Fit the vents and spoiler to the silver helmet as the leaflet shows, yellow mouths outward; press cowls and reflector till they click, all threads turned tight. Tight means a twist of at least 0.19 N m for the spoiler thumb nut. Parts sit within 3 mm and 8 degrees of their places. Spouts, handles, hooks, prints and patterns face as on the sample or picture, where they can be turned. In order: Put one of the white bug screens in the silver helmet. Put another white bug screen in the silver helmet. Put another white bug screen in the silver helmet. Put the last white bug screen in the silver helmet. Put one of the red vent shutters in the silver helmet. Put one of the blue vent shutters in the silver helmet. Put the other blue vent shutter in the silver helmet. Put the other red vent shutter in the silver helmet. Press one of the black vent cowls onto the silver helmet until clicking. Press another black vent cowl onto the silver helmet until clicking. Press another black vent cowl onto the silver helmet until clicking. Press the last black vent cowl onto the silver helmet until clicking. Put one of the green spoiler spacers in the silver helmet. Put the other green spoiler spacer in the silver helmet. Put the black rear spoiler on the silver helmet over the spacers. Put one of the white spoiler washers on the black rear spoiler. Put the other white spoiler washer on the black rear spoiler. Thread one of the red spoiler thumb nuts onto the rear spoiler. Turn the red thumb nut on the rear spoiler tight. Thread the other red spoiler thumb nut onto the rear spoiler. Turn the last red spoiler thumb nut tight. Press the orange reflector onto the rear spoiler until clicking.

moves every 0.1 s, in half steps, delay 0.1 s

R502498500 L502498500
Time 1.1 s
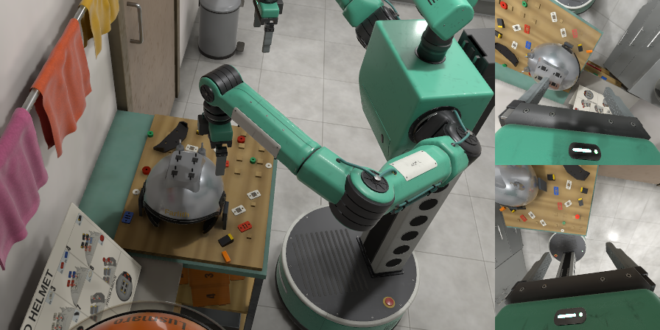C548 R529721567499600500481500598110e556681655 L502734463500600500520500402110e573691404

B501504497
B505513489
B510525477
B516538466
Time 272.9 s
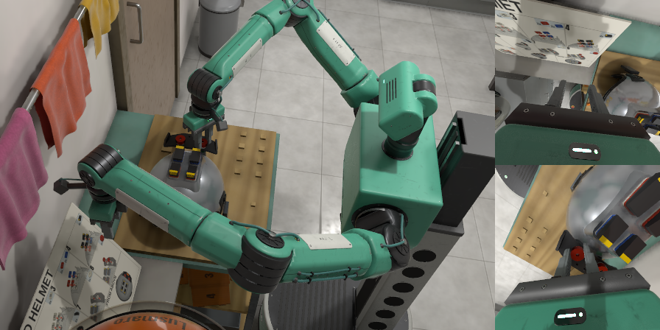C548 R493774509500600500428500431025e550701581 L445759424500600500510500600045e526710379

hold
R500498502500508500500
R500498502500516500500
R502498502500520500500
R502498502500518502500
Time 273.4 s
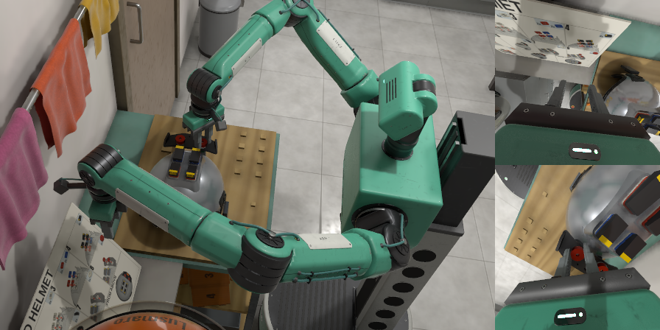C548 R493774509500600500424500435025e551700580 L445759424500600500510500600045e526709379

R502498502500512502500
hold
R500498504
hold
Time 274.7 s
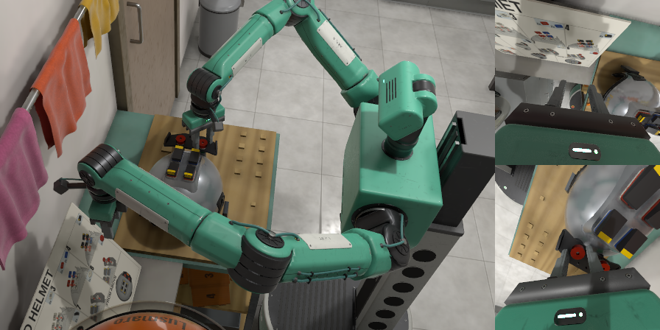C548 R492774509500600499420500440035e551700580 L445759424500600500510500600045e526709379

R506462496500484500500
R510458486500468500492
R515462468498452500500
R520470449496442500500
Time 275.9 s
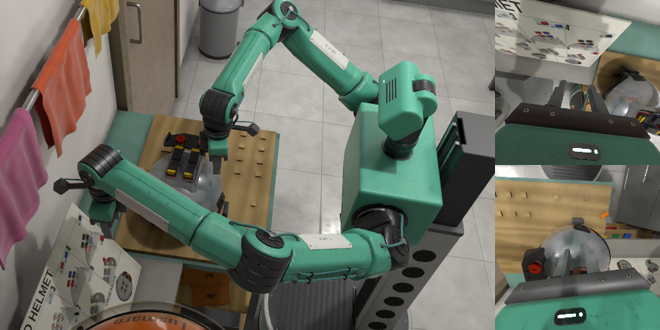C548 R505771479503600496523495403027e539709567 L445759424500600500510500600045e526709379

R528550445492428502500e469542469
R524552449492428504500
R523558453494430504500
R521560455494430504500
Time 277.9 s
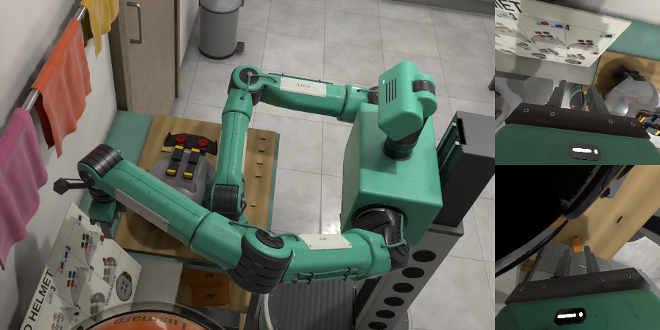C548 R515822449508599488586499550027e523749547 L445759424500600500510500600045e526709379

hold
R502502502504502502500
R500504502508504506500
R500510502514506508500
R500514504516506509500
R500522504512504508500
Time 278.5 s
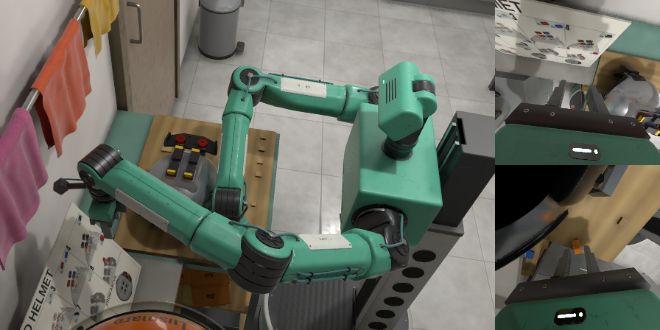C548 R515824449504600495588499547027e523747542 L445759424500600500510500600045e526710379

R502526502508502506500
R502520502
R502512502
hold
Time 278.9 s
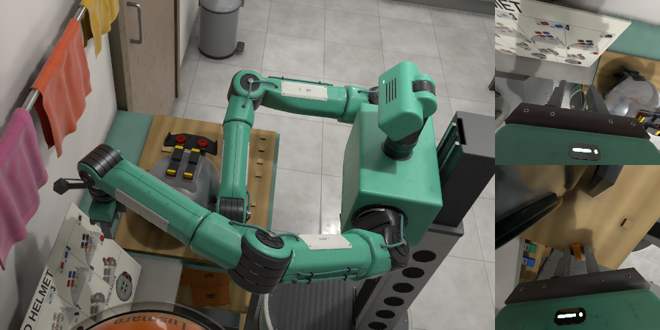C548 R515828450500600500589500546027e523748539 L445759424500600500510500600045e526709379

hold
R502496500500500500480
hold
R502498502
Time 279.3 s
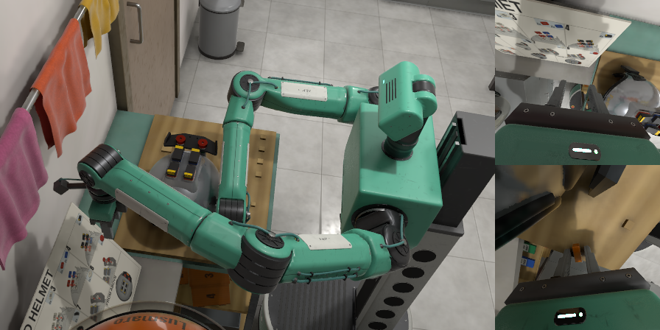C548 R515829450500600501589500546014e523748539 L445759424500600500510500600045e526710379

hold
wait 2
R502486502
R502470504
R502444512
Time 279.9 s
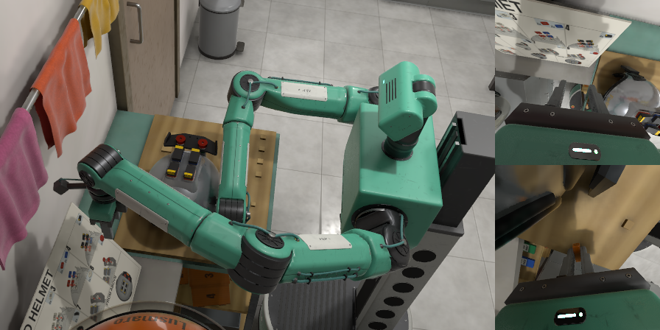C548 R515827450500600501589500546013e523747540 L445760424500600500510500600045e526710379

R505424526500496500500
R505410544498484500500
R506406556498472500500
R502404564500464500500
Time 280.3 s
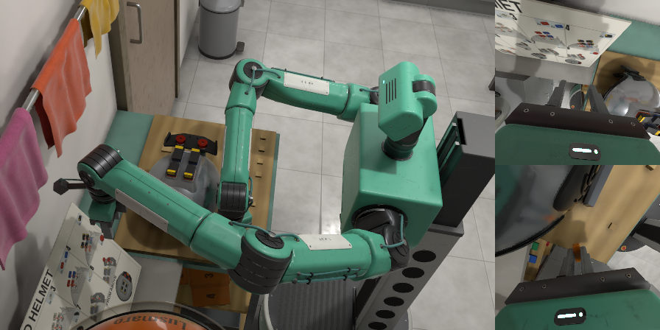C548 R515811456500600500585500553013e525737550 L445759424500600500510500600045e526709379

R500404564502464500500
R494404564502464500500
R490404562500464500500e522464559
R482406563500464498500e522470553
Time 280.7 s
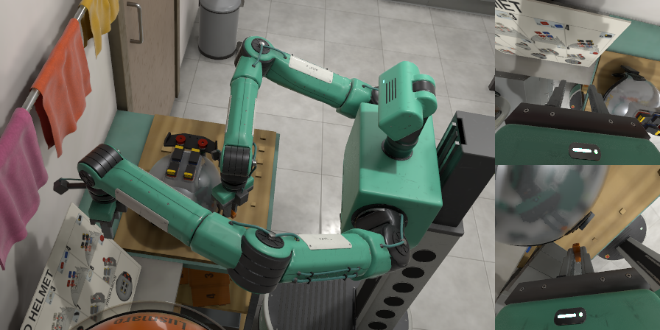C548 R514791469500600500568500573013e529729563 L445759424500600500510500600045e526709379

R474408563500464500500e522474549
R464416563500464500500e521478543
R458420565500464500500e519484541
R452432572500464500500
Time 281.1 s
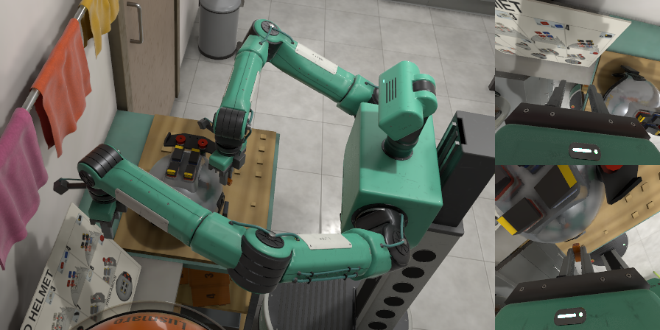C548 R508773482500600500547500588013e534724573 L445760424500600500510500600045e526709379

R446444578500464500500
R443460584500466500500
R443476588502470502500
R447494588502476502500
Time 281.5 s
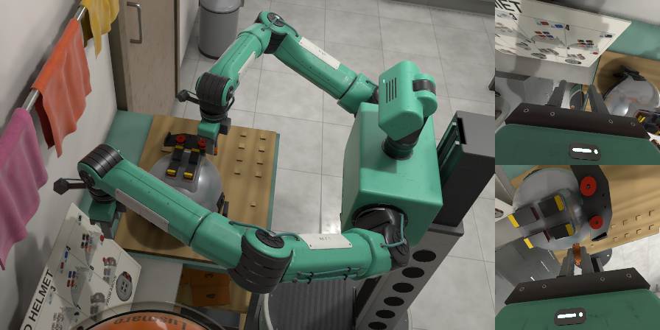C548 R496762499501600500523500597013e537725582 L445759424500600500510500600045e526709379

R453510580500482500500
R462524565500488500500
R474532549
R485532530
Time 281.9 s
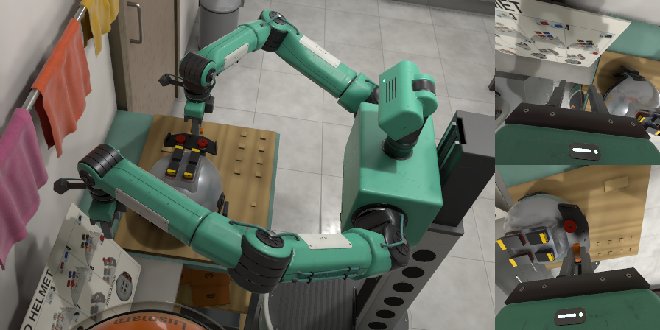C548 R486765514501600500511500599013e539730590 L445759424500600500510500600045e526709379

R495528516
R500520506e500506502
R502514502
R502506500
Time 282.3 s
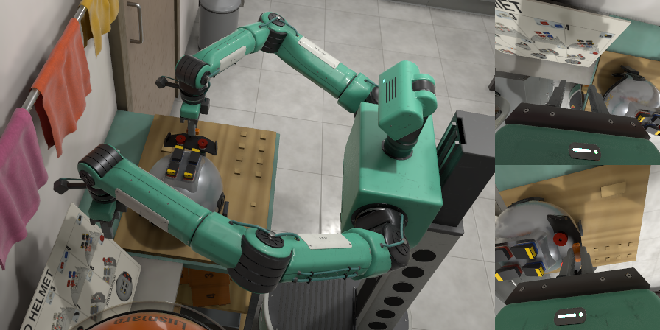C548 R485771517501600500511500599013e539732591 L445760424500600500510500600045e526710379

hold
R502500502
hold
hold
hold
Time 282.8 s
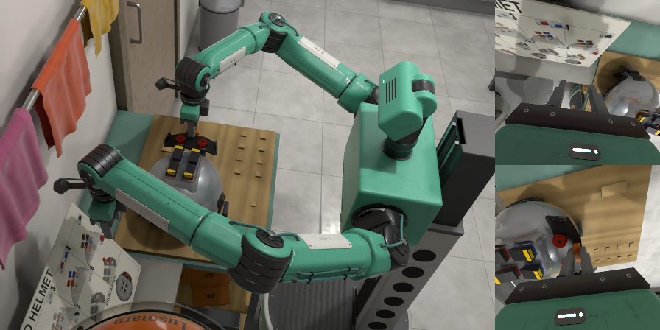C548 R485772517500600500512500599013e539732591 L445759424500600500510500600045e526710379

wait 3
R506502500500504500500
R508506498500508502500
R506506500
R504506500500502500500
R502506500
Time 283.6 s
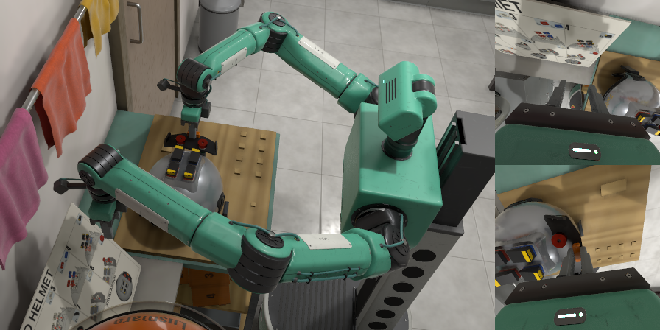C548 R485773517500600500515500599013e540733592 L445759424500600500510500600045e526710379

R502508500
R502512502
R504518502
R502520502
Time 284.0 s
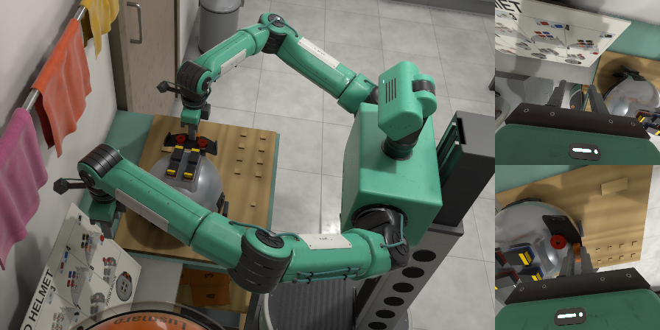C548 R485775517500600500515500599013e539734592 L445759424500600500510500600045e526710379

R502526502
R502532502
R502536500
hold
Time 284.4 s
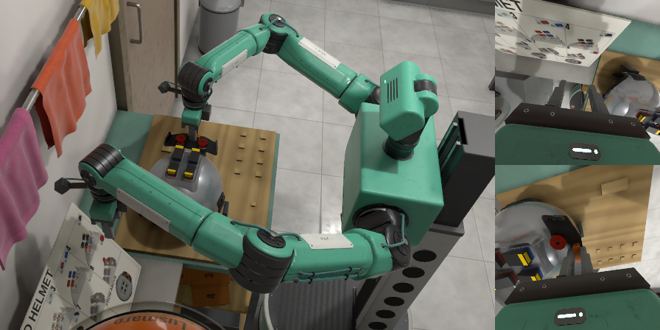C548 R485775517499600500515500599013e539734592 L445759424500600500510500600045e526710379

hold
R500526500
R502514500
R502506500
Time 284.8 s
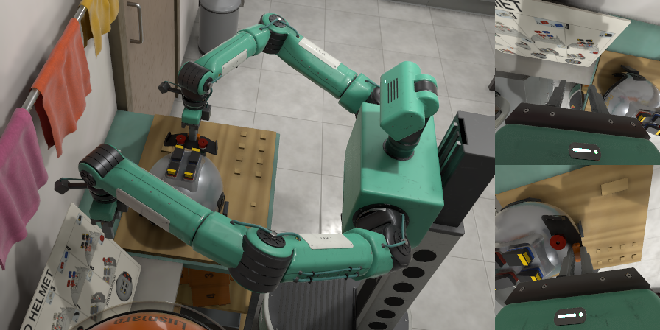C548 R485775517499600500515500599013e539734592 L445760424500600500510500600045e526710379

R502500502500500500510
R502500502500500500508
hold
R504496500
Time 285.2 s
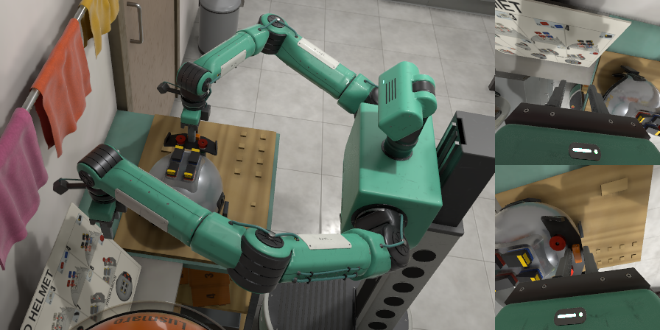C548 R485775517500600501515499599021e539734592 L444760424500600500510500600045e526710379

hold
hold
hold
R502486500
R502472500
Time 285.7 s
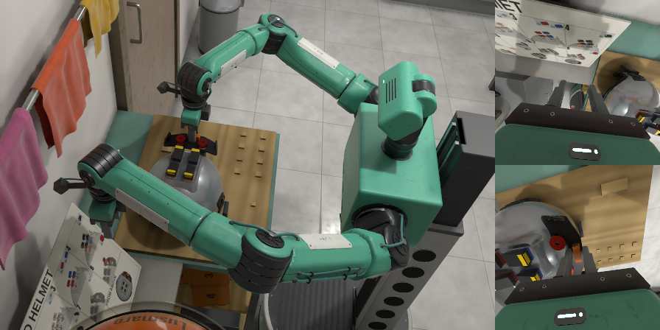C548 R485775517500600501515499599021e539734592 L445759424500600500510500600045e526710379

R504456502
R508446506500500500539
R518438513
R531436521e521470515
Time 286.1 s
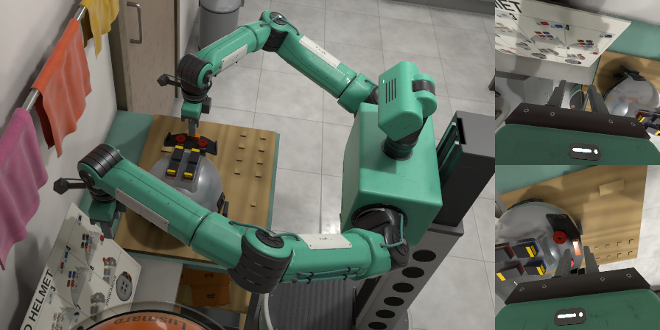C548 R486766517500600501515499599047e541729592 L445759424500600500510500600045e526710379

R531446523e527460517
R525460519e526456511
R516474511e518470505
R510482506
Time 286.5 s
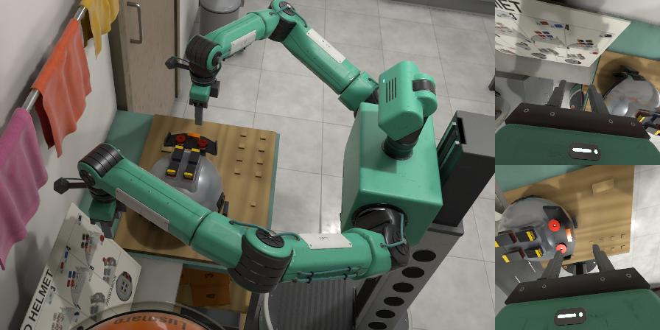C548 R491755521500600501515499599060e546721595 L445759424500600500510500600045e526710379

R506490504
R504494504
hold
hold
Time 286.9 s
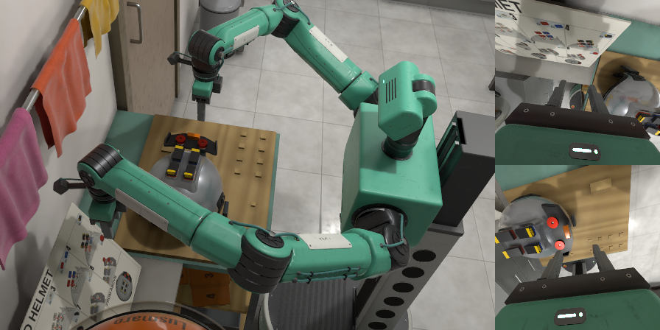C548 R492754522500600501515499599060e547720595 L445759424500600500510500600045e526710379

R502498500
hold
hold
hold
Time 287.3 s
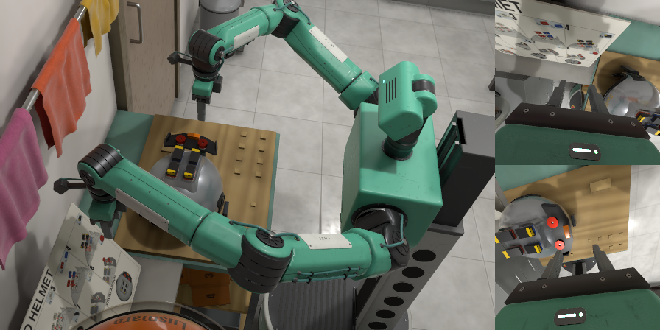C548 R492754522500600501515499599060e547720595 L445759424500600500510500600045e526710379

hold
hold
hold
hold
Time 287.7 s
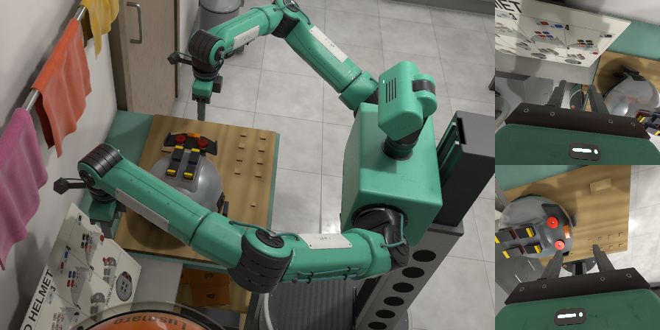C548 R492754522500600501515499599060e547720595 L445759424500600500510500600045e526710379

done
